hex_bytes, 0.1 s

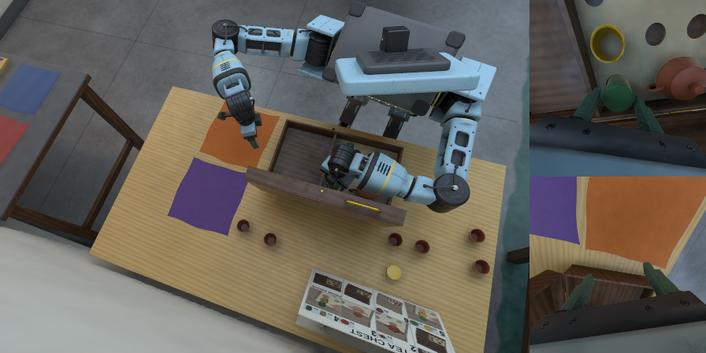R -163 1086 583, 9 100 1, -10 0 100, 87. L 124 1148 405, -1 100 0, 75 1 -67, 59. Base. Camera 1222, -11 93 35, 99 11 0

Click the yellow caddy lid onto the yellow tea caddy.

8008008008008008003668008017CD800800800774800800800
